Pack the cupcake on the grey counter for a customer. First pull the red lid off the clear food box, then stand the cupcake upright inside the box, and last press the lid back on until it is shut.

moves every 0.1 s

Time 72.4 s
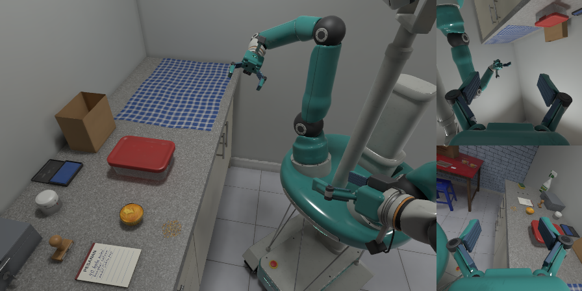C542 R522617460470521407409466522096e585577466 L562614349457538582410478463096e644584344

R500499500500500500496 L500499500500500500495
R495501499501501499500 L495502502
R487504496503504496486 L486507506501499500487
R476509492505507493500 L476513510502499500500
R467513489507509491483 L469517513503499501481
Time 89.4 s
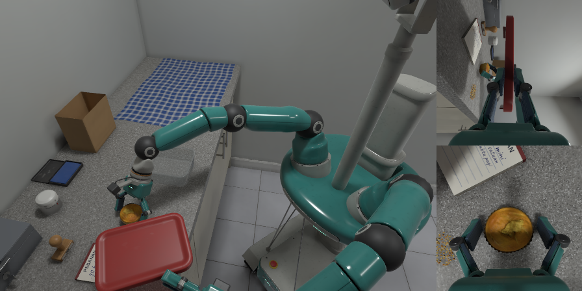C542 R430685371471584454416500554092e511633431 L473658313411496545502400495016e583635321

R501498501499500500472
hold
hold
R501499500
hold
hold
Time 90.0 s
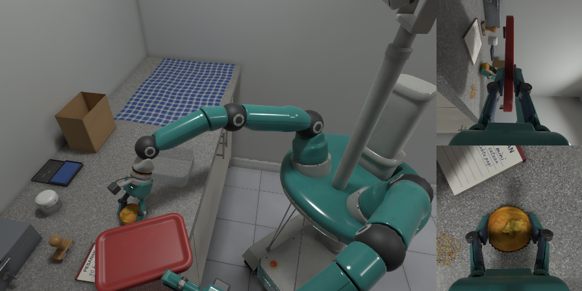C542 R431685371471584454416500554064e511633432 L473659313411496545502400495016e583635321

R501495501
R502489501
R504479502
R506468503
R508460508
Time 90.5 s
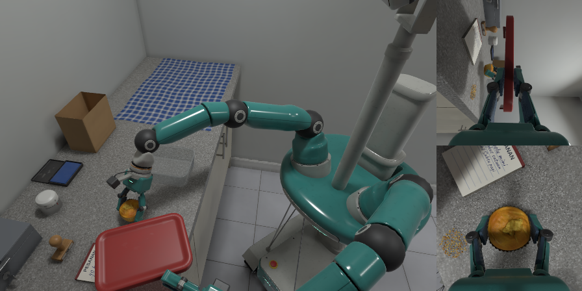C542 R431679372471584454416500554064e512629433 L473659313411496545502400495016e583635321

R510458514501500500500
R512465525
R515478537501499499500
R516489547502499499500
R516496550502499499500
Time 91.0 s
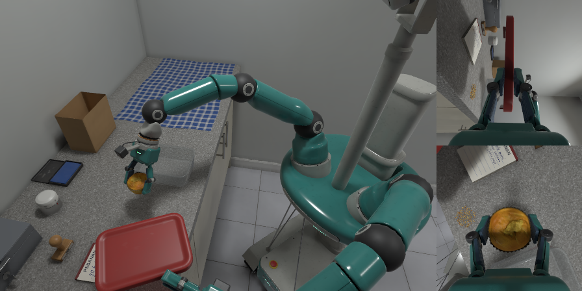C542 R438663388471585455415500553064e519611446 L473659313411496545502400495016e583635321

R516499551502500498500
R516500551502500498500
R515500549502499499500
R514499545502499499500
R511499536
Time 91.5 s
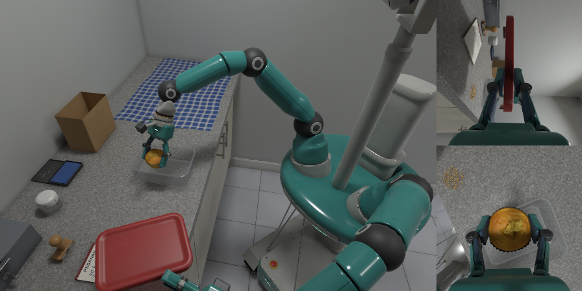C542 R447663414473587458415499553064e529600464 L473658313411496545502400495016e583635321

R508499525501500499500
R505499514
R502499506
hold
hold
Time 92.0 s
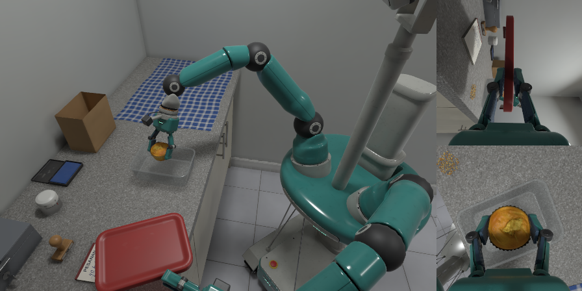C542 R449663422474587458415500553064e531598468 L473659313411496545502400495016e583635321

hold
hold
R501504500
R501512500
R500523500500499500500
R499530501
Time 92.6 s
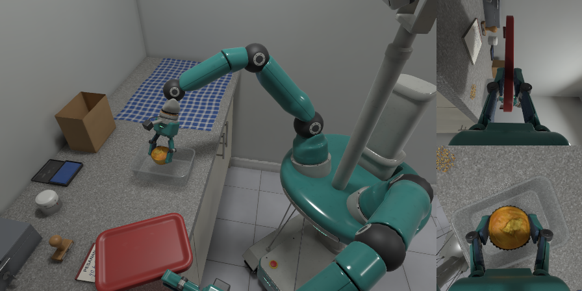C542 R449669421475587458415500552064e529599467 L473658313411496545502400495016e584635321

R500531500
R501527500
R501519501
R501512501500500500520
R500504500
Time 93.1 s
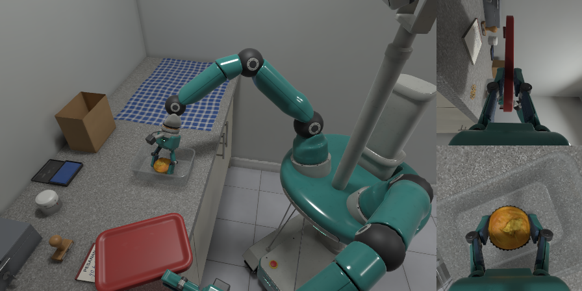C542 R448683422475587458415500552064e526603467 L473659313411496545502400495016e583635321

R501500500
hold
hold
hold
R501497500 L500498501
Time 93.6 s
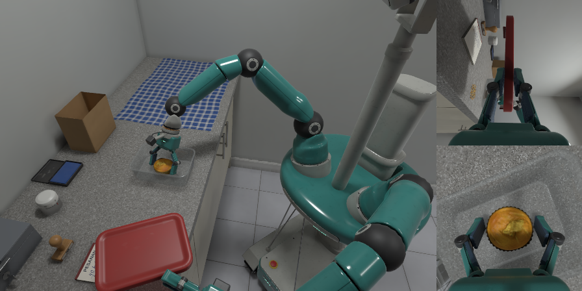C542 R448683421475587458414500552084e525603467 L473659313411496545502400495016e583635321

R501492500 L499498507501501500500
R500484500 L497498516501503500500
R500473501 L495498529500506500500
R501463502500499500478 L492499542500509500500
R502458508499497500500 L490499553501512500500
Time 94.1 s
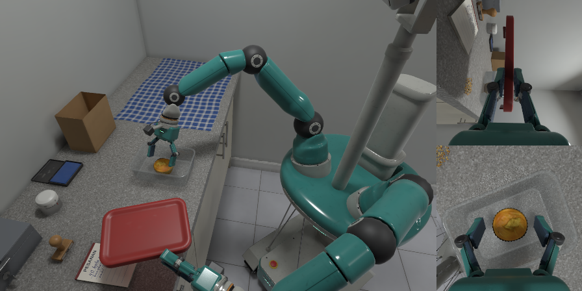C542 R449670422475587458414500551084e528600467 L470659328416496554501400494016e580635324

R504458516498494501460 L488499558501513500500
R507469529495489502460 L488500559501512501500
R509481541493485502460 L489502559501512501500
R509487545493484502460 L489503557501511500500
R508489542493484502460 L489505555501510500500
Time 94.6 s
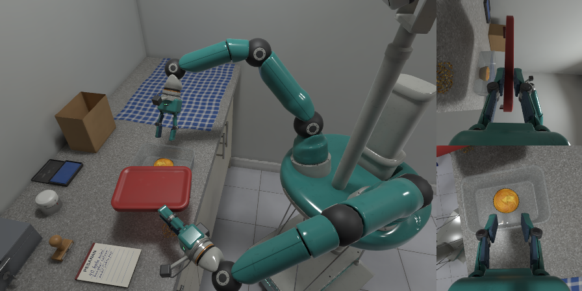C542 R452657441484582444404501529036e533598476 L463660360430495572499400493016e570640337

R507492531495488502460 L489508552501509500500
R505495520497492501471 L489510551501508500500
R503497509 L490510548501507501500
R501499503500499500500 L492509543501506501500
L494506532501504500500
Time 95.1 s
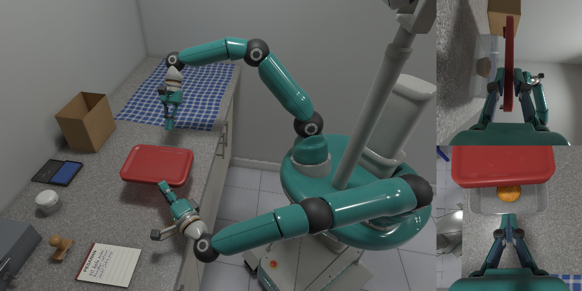C542 R454656448488579440402500519000e532600481 L457666386441494581499400492016e561652351

L496503521500503500500
L499500510
hold
hold
L501499500
hold
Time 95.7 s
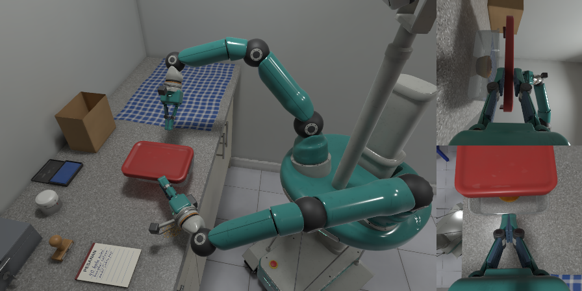C542 R454656448488579440402500519000e532600480 L457667390443494582498400492016e560656355

L501499501
L502500504501500501500
L503502509501500502500
L504505514501500503500
L504508516502500504500
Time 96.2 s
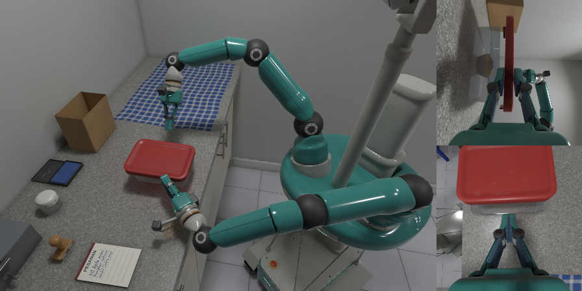C542 R454656448488579440402500519000e532600480 L458669394443491582502400490016e560654355

L503509513
L501508508
L498504504
L495500502
L496500501500500499500
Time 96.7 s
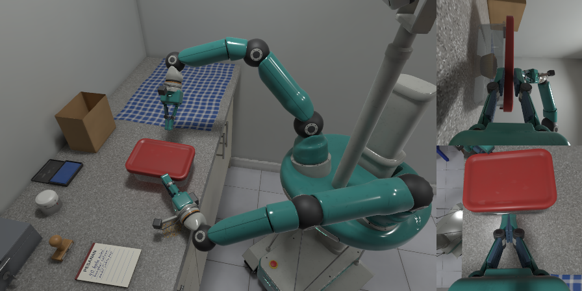C542 R454656448488579440402500519000e532600480 L457673397443490582503401490016e559658358

L499500501500500498500
L501500502499500497500
L502499503499500497500
L502500505
L502499507500500499500
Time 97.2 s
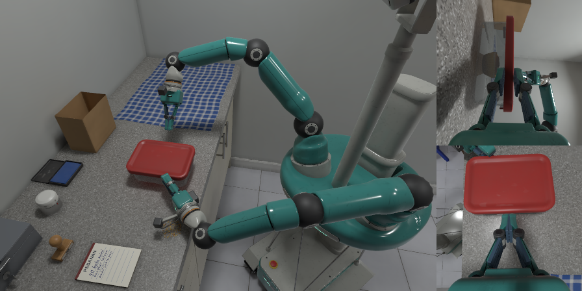C542 R454656448488579440402500519000e532600480 L457674399443493582498400490016e559657358

L502498507499500500500
L502498506498500500500
L502498504496500501500
L501498502495500501500
L501499501495500501500
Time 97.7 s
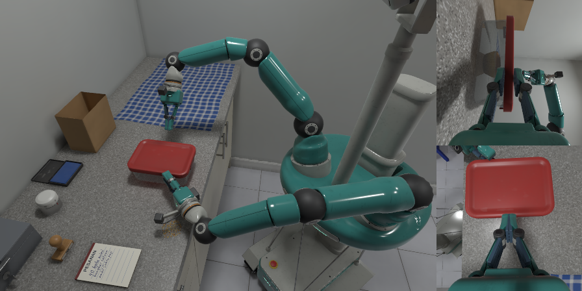C542 R454656448488579440402500519000e532600480 L457673401443498582500400497016e559652359

L501499501496500501515
hold
hold
L500499500
L500498500499500500500
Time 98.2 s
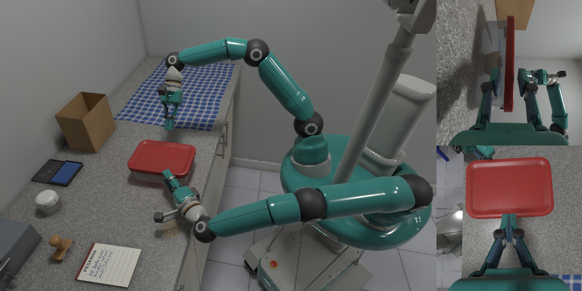C542 R454656448488579440402500519000e532600480 L457673401443500582500400500031e559651359

hold
L501498499
R500499497501504499500 L503498497
R498500492502508498500 L505498494
R497501485505513498500 L508498489
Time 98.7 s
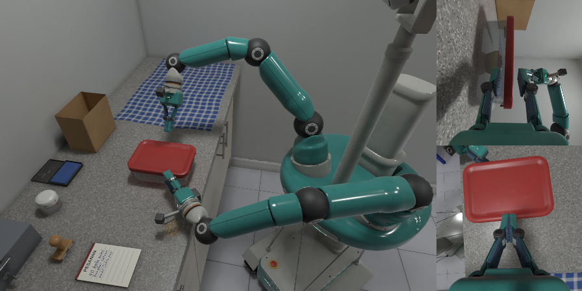C542 R453657446485581443404502527000e533599480 L459673399443500582500400500031e560649357

R496502480507518496500 L510499487
R495502478507521496500 L510498487
R495503478507521496500 L509499489
R495503478507521495500
R495503478507522495500 L502498499
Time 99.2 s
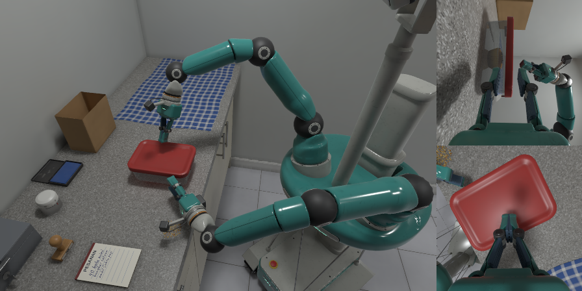C542 R450659433474589463422503562000e535596473 L463673394442500582500400500031e562645352

R495503478507522496500
R496503479507520496500
R497501484505516496500
R498501489503512497500
R499500495502507499500
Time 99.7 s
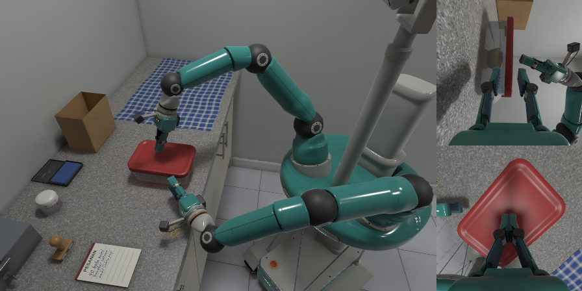C542 R448661424472594480444500583000e531597463 L462673394443500582500400500031e562645352

hold
R501498500
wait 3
R501499500
hold
hold
R501506500500499500500
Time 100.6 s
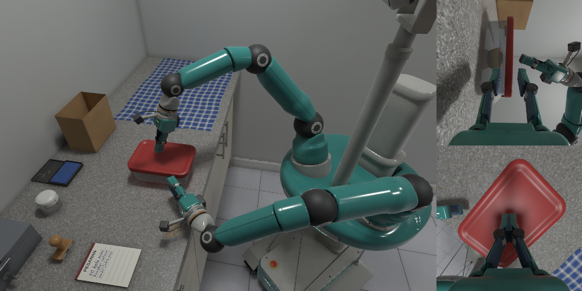C542 R448661424471594481444500583000e531597463 L463673394443500582500400500031e562645352

R501513500
R500517500
R500518501
R501516501500499500500
R501513501
